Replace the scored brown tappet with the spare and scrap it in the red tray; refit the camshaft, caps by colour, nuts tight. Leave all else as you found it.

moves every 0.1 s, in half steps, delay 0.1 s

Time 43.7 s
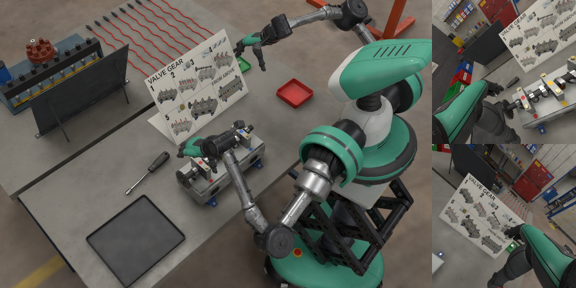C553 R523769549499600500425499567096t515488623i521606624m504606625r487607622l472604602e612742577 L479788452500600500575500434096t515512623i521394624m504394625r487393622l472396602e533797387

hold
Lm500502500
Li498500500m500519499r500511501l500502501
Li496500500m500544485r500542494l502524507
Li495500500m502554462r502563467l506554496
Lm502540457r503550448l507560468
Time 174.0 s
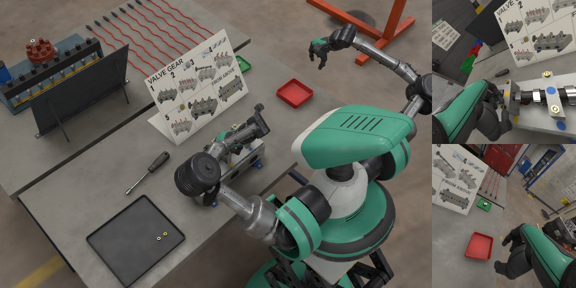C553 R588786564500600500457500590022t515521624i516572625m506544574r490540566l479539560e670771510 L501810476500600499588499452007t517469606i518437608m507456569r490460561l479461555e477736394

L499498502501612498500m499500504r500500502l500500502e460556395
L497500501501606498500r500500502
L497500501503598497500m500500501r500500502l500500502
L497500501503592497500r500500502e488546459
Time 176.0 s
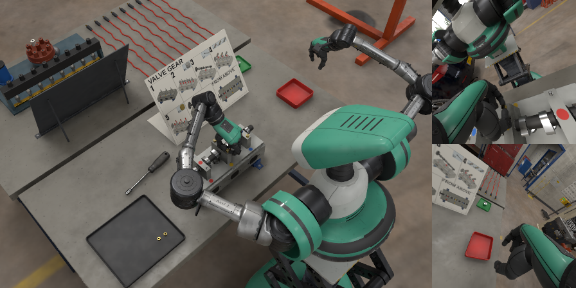C553 R588786564500600500457500590022t515521624i516572625m506544574r490540566l479539560e670771510 L502811477500600500415500553000t518466606i519444607m506457573r490460564l479461558e470768412

L499500502500436500500m500500497r500500497l501499497e482494446
L497498501500400500500m500500497
L496498499500388500500t501493497i500507496m500500497r500500497l500500498
L496498499500386500500m500500497r500499497l500500498e483494397
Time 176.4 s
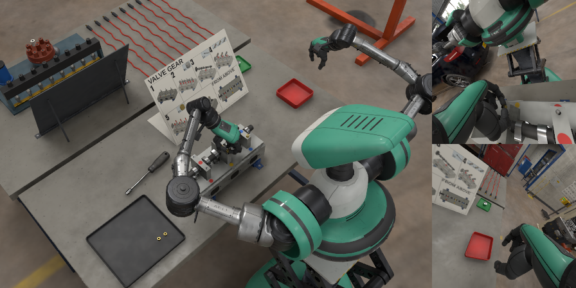C553 R588786564500600500457500590022t515521624i516572625m506544574r490540566l479539560e670771510 L501811477500600499400500504000t517465605i520445608m506456568r490460561l479460555e466767398

L496498499500386500500
L496498499502388501500m500500497r500499498l500499498
L498498499502392501500e503478422
L499496497502396501500
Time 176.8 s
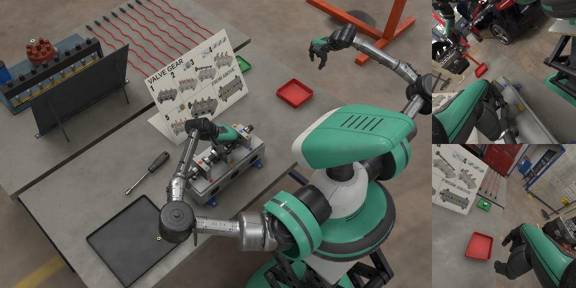C553 R588786564500600500457500590022t515521624i516572625m506544574r490540566l479539560e670771510 L501811477499600499429499429000t517464605i519445607m506456565r490459558l479460552e465764379

L499496497503402499500i501507497m500499499r500499499l500499499
L501496498502406501500
L501496496500406500500
L503498499500404500500m500499499r499499499e507460526
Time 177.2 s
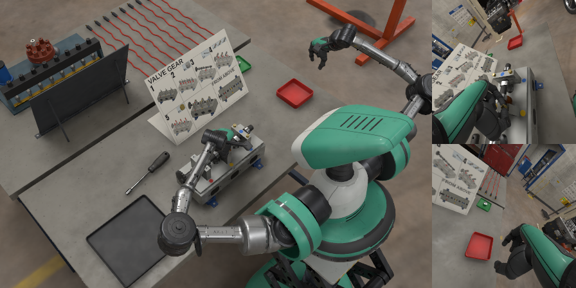C553 R588786564500600500457500590022t515521624i516572625m506544574r490540566l479539560e670771510 L500811477500600499485499401000t517464606i519445608m506456563r490458557l478459551e466760374

L503498499499400502500
L503498497499394504500
L503498497499390504500e522446600
L505498498499388504500
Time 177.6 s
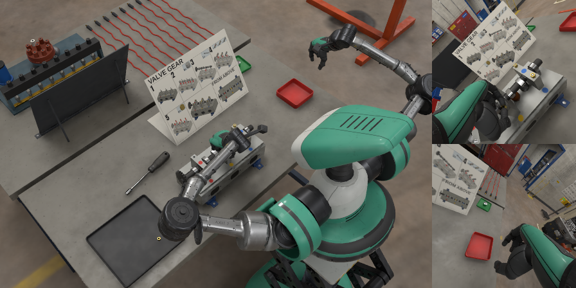C553 R588786564500600500457500590022t515521624i516572625m506544574r490540566l479539560e670771510 L500810476501600500556499417000t517465606i519445608m506455562r490457556l478459551e468752383

L504498500499386504500
L504498500499386504500e542474610
L507498498497386503500e558456596
L506498500497386501500e577436580
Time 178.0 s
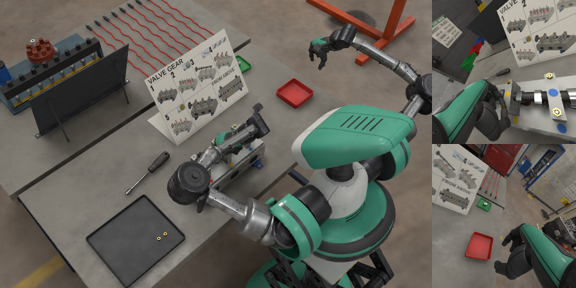C553 R588786564500600500457500590022t515521624i516572625m506544574r490540566l479539560e670771510 L501810476501600501600499495000t517464606i519445608m506455562r490457556l478459551e478742410

L504498500497386501500t501496499i501504498e582438567
L504498500499386502500t500499500i500501500
L504498501499408502500t500501500i500499500
L502500501497452501500t500502500i500499500
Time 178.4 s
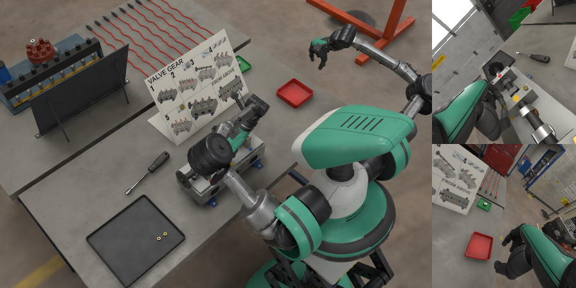C553 R588786564500600500457500591022t515521624i516572625m506544574r490540566l479539560e670771510 L502810476500600501571499570001t517465606i518443609m506455562r490457556l478459551e489736421

L502500501498506499500t500503500i500499499
L501498498498562499500t500504501i500498499e494486476
L499498497501600498500t500504500i499494499m500501504r500502502l500501502
L498498499500612500500t500501500i499493500m500501506r500502506l501502505e476482440
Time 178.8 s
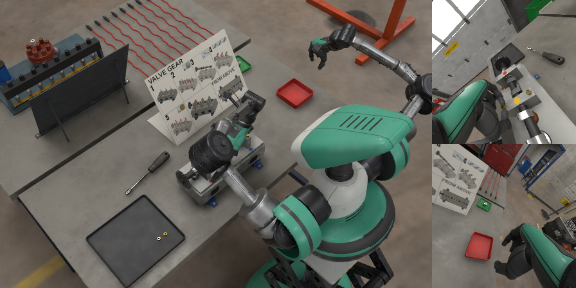C553 R588786565500600500457500590022t515521624i516572625m506544574r490540566l479539560e670771510 L502810476500600500577500564005t517468606i518441608m506455562r490457556l478459551e489735420

L496498500500612500500i499496500m500500506r500500505l500501504
L496498500500612500500t501499500i500499500m500500506r500500503e461500417
L498500499501612498500i500501500m500500505r500500502l500500502
L500498500503612499500m500500502r500500502e452528394
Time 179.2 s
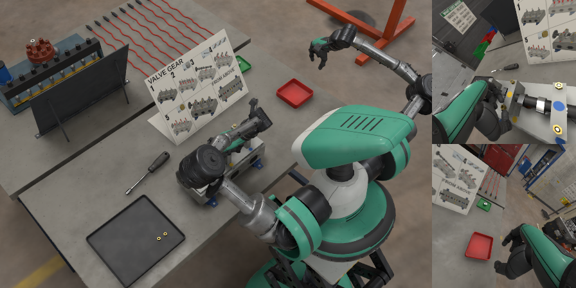C553 R588786564500600500457500590022t515521624i516572625m506544574r490540566l479539560e670771510 L501810476500600499597500476008t517469606i518436608m506456571r490459562l478460556e479734401

L499500502503612499500i500501500m500500502r500500502
L497500501501614498500r500500502l501500502e461556394
L497500501501610498500r500500502
L497498501503600497500m500500501
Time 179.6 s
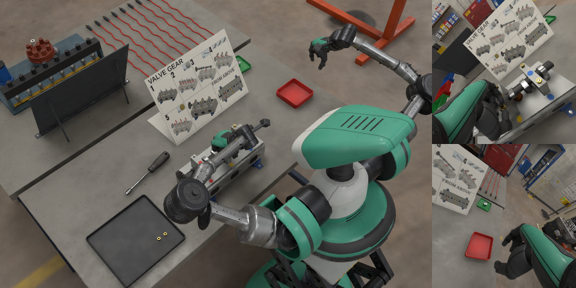C553 R588786564500600500457500590022t515521624i516572625m506544574r490540566l479539560e670771510 L501810476499600499547499412008t518469606i518436608m506456573r490459564l478460558e471745380

L497500503503592497500r500501501l500500501e485548454
L499500504501588496500r500501501
L499500504501586498500e482552496
L499500502501588498500e478572519
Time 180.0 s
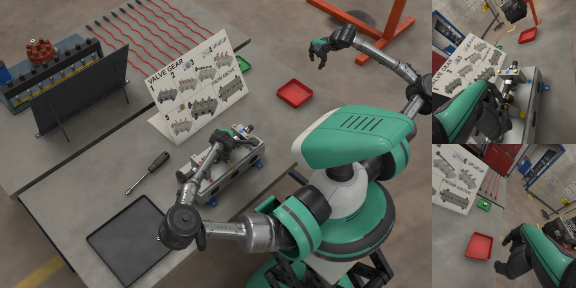C553 R588786564500600500457500590022t515521624i516572625m506544574r490540566l479539560e670771510 L501810477499600499480499402007t518469606i518436608m506456574r490460566l478460559e468755374

Re502500501 L499502502500596496500e480574537
L500502500500604496500
L502502501499610497500
L504500501499614497500t500497500i501504500
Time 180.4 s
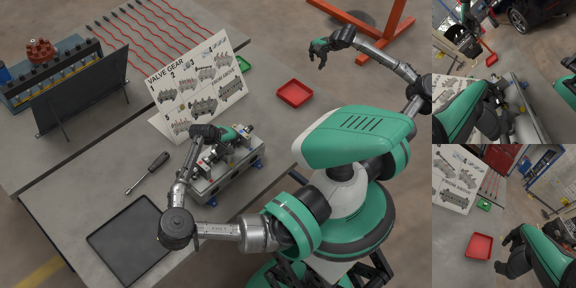C553 R588786564500600500457500590022t515521624i516572625m506544574r490540566l479539560e670771510 L500810477499600500420499440007t518469606i518436608m506456574r490460566l478460559e465766386

L506500502499614497500t500496500i501505500e510508600
L506500500499614497500t500496500i501505500
L505498498498614499500i500505500e526500602
L505500498498598499500t500503500i500505500
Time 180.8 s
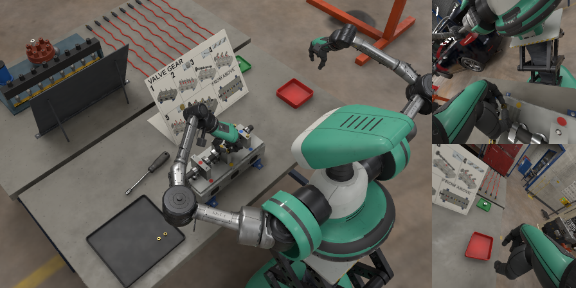C553 R588786564500600500457500591022t515521624i516572625m506544574r490540566l479539560e670771510 L501810477500600501400500510002t518466606i519441608m506456574r490460566l478460559e467768401

L503498499498556499500t500503500i500501500
L501498498497520501500t500498498i501502498r500500499
Lt500494497i501505496m500500497r500500497l501500498
Lt500495498i501504497
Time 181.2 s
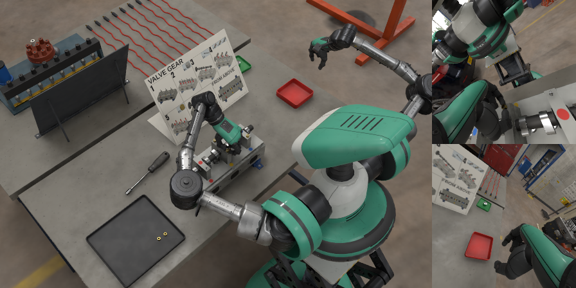C553 R588786564500600500457500590022t515521624i516572625m506544574r490540566l479539560e670771510 L502810477500600501416500553002t518467606i519443608m506456574r490460565l478460559e470768412

L500500500498486499500i500505498m500500497r500500497l501500497
L499500502500444500500m500500497r500500497e485494456
L497498501499406502500m500500497l500500498
L496498499500390500500t501495498i501505498m500500497r500500497l500500498
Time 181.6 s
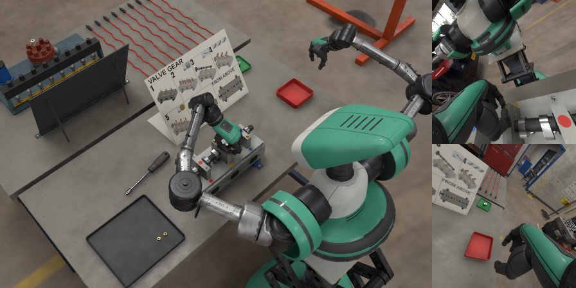C553 R588786565500600500457500590022t515521624i516572625m506544574r490540566l479539560e670771510 L502811477500600500404500529000t518465606i519444608m506456569r490460562l479460556e467767404

L496498499500386500500i501506497m500500497l500499498e481494397
L496498499500386500500t501494497m500500497r500499497l500499498
L496498499502388501500t501493497i501507496m500500497l500499498
L497498497503390499500m500500497r500499498l500499498e504480416
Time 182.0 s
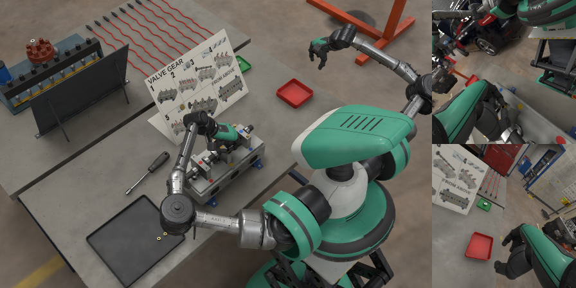C553 R588786564500600500457500590022t515521624i516572625m506544574r490540566l479539560e670771510 L501811477499600499414499449000t517465605i519445608m507456565r490460558l478459553e465766384

L499498497503394499500m500499498r500499498l500499498
L499496497502400501500
L501496498500404500500r500499499
L501498498500406500500
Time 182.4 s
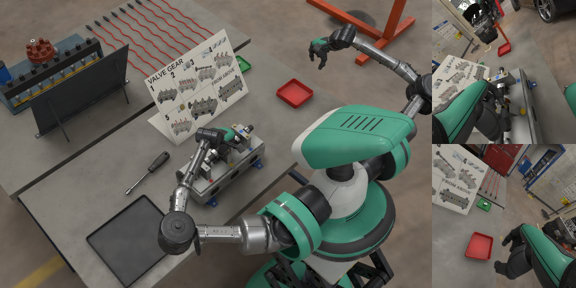C553 R588786564500600500457500590022t515521624i516572625m506544574r490540566l479539560e670771510 L500810477500600499474499404000t517464605i519444608m507455563r490459556l478458551e466761374

L503498497501406503500e507464522
L503496497499402502500t502494497r499499500
L503496499499396502500
L503498499499390504500e517448596
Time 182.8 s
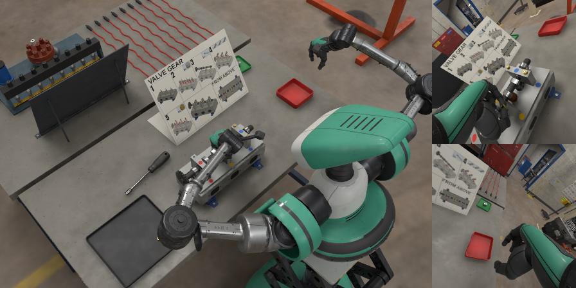C553 R588786564500600500457500590022t515521624i516572625m506544574r490540566l479539560e670771510 L500810476501600499543499410000t517464605i519444608m507455563r490458556l478458551e467754382

L505498498499386504500
L504498500499386504500e536456614
L504498500499386504500e544466610
L506498500499386504500e559452599
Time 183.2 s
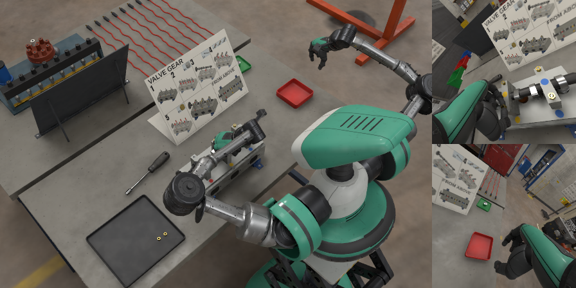C553 R588786564500600500457500591022t515521624i516572625m506544574r490540566l479539560e670771510 L501810476502600500592499461000t517464605i519444608m507455563r489458556l478458551e472746399

L506498500497386503500e577432584
L504498500497386503500t501496499i501505498e587432571
L504498501497386501500t500499500i500501500e572458559
L504496501499400502500t500501500i500499500
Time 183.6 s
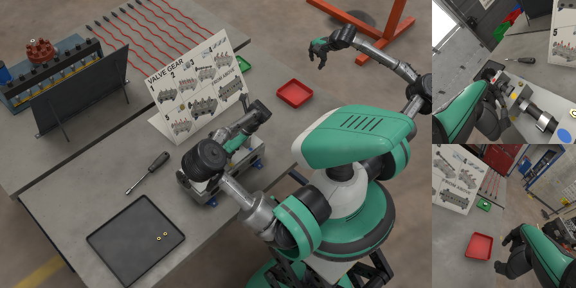C553 R588786564500600500457500591022t515521624i516572625m506544574r490540566l479539560e670771510 L501810476500600500591500542000t517464605i519444608m507455563r489458556l478458551e487734417

L502498501499442502500t500502500i500499500
L500500500498494499500t500503500i500499499
L500500500498552499500t500503501i500498499
L501498498500594500500t500503500i499496500e488480459
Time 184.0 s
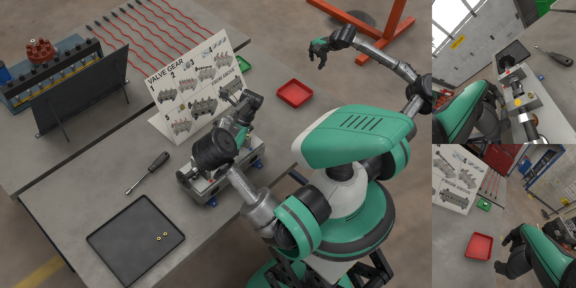C553 R588786564500600500457500590022t515521624i516572625m506544574r490540566l479539560e670771510 L502810476500600500568500573004t517467606i518442608m507455563r489458556l478458551e491733421

L499498497501612498500t500501500
L496498499501614498500t500500499
L496498500500612500500t501500500i500498500m500501505r500501502l501502502
L497498501502612501500m500501506r500502506l500501503
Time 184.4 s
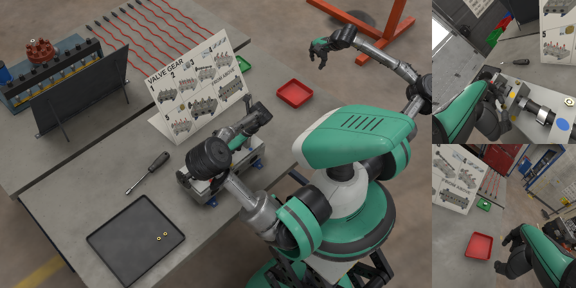C553 R588786564500600500457500590022t515521624i516572625m506544574r490540566l479539560e670771510 L501810476501600499599499511007t517469606i518438608m507455563r489458556l478458551e486731411

L499498502503612499500m500500506r500500505l501502506
L497498501501612498500m500500506r500500503l500500504e451542390
L497500501501612498500t500500501m500501505r500500502l500500502
L499500502503610499500r500500502l500500502e467558405
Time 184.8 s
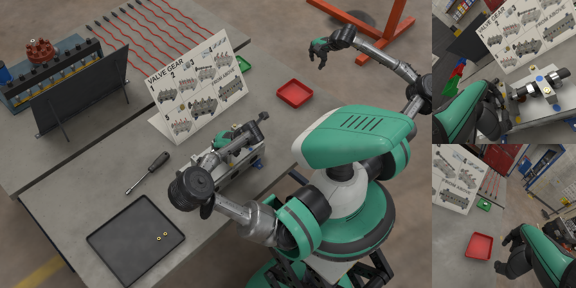C553 R588786564500600500457500590022t515521624i516572625m506544574r490540566l479539560e670771510 L501810477500600499567499426007t518469606i518437608m507456572r490459562l478460557e473740385

L497500501503602497500
L497498501503594497500r500500502
L499500504501588496500m500500501l501500501
L499500504501586498500e481558495
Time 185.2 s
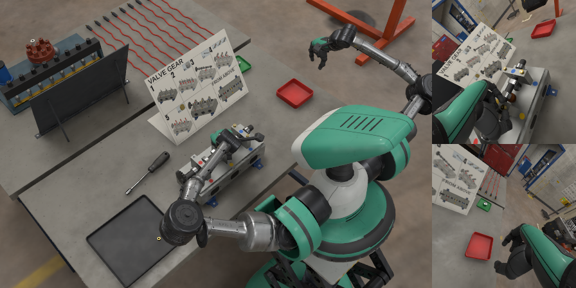C553 R588786564500600500457500590022t515521624i516572625m506544574r490540566l479539560e670771510 L501810477499600500499500400007t518469607i518437608m507457574r490459564l478460558e469751374

L499500504501588498500r500501501e476574512
Re500500500 L497502501499596497500l500501501e479570533
L500502500500604496500r500501501
L504500501500608496500
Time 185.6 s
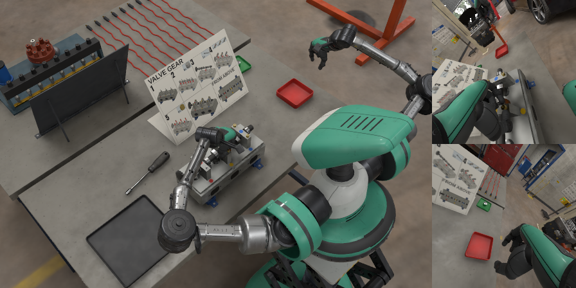C553 R588786564500600500457500590022t515521624i516572625m506544574r490540566l479539560e670771510 L500810477498600500436499423007t518469607i518437608m507457574r490460565l478461559e465764381

L506500502499612497500t500497500i500503500e500518592
L506500502499614497500t500495500i501505500
L504500500499614497500i501505500e516504604
L505500498498612499500t500499500i501505500
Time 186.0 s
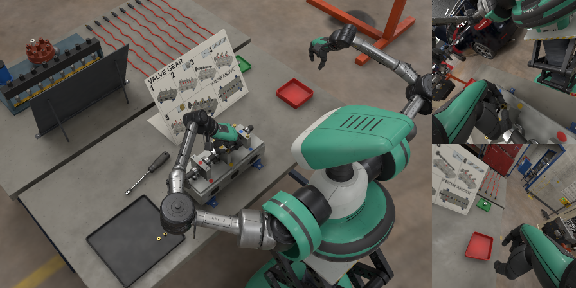C553 R588786564500600500457500591022t515521624i516572625m506544574r490540566l479539560e670771510 L501810477500600501400500495002t518466607i518440608m507457574r490460566l478461560e466767400

L505498498498606499500t500503500i500505500e530496592
L504498500496568499500t500501499i500502499
Lt500497497i500503497m500500498r500499498l501499498
Lt500494497i501505496m500500497r500500497
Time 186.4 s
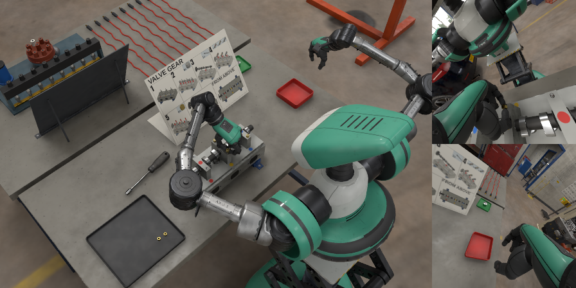C553 R588786565500600500457500590022t515521624i516572625m506544574r490540566l479539560e670771510 L502810477501600500415500553002t518467607i519443608m507457574r490460566l478461560e470767412

Lt500497498i500502498m500500497l501499497
L499498497499492502500t500497499i500503499m500500497r500500497
L498498499499454502500m500500497r500500497l500500498
L498498499500412500500m500500497r500500497l500500498e475500429
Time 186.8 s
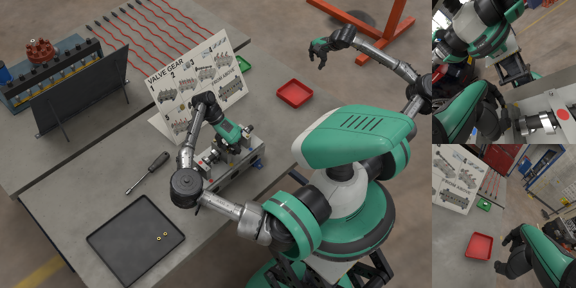C553 R588786565500600500457500591022t515521624i516572625m506544574r490540566l479539560e670771510 L502810477500600500412500548000t518465606i519444607m507457570r490460562l479460556e469767410

L496498499500390500500t501496499i501504498m500500497r500500497l500500498
L496498499500386500500i501505498m500500497r500499497l501499498e480496401
L496498499502386501500t501495498i501506497m500500497l501499498
L498498499503386499500t501494498m500500497r500499498l500499498e495484398
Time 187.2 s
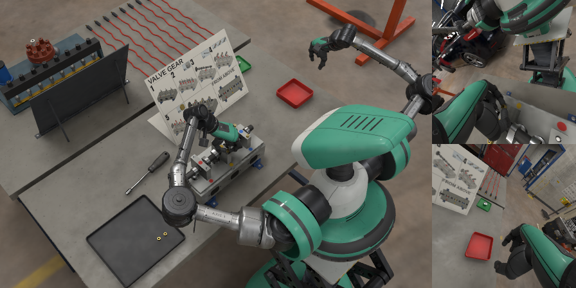C553 R588786564500600500457500590022t515521624i516572625m506544574r490540566l479539560e670771510 L501810477499600499404499471000t517465606i519444608m507457566r490459559l479460554e465766390

L498498499503390499500t501494497i501507496m500499498r500499498
L499496497503394499500m500499498l500499498
L499496497500400500500t502493496i502508496r500499499
L501496498500404500500t502493497m500499499r500499499e509470471
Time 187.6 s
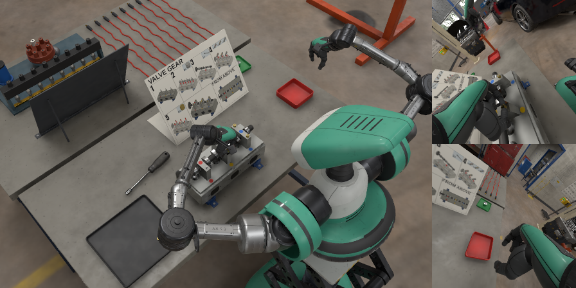C553 R588786564500600500457500590022t515521624i516572625m506544574r490540566l479539560e670771510 L500810477500600499454499411000t517464606i519444608m507456563r490458557l478458551e466762375

L501496498502404501500
L503496497502404501500
L503498497501404503500
L505498498499398502500e512450566
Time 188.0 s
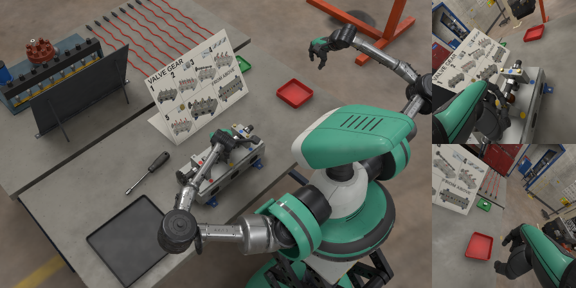C553 R588786564500600500457500590022t515521624i516572625m506544574r490540566l479539560e670771510 L500810477501600499522499402000t517464606i520445608m507455563r490458556l478458551e467756378

L505498498499390502500
L505498498499386504500e528444609
L504496500499386504500
L506498500499386504500e541468614
